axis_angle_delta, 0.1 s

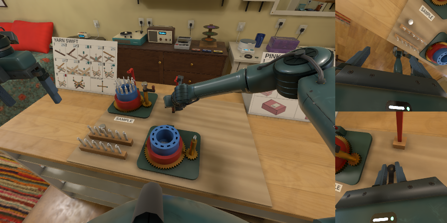R 644 -89 59, 65 7 -75, 11 -99 0, 22. L 446 324 274, 0 0 -100, 0 -100 0, 110. Base. Head -6 43. Camera 112 -8 509, 73 -7 -68, -10 -100 0

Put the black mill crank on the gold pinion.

right position: -4.4 -0.5 3.4; rotation: 0.00 0.03 1.00 17.5; gripper: 0.0
left position: 0.0 0.0 0.0
base: 0.0 0.0 0.0
head: 0.1 0.1
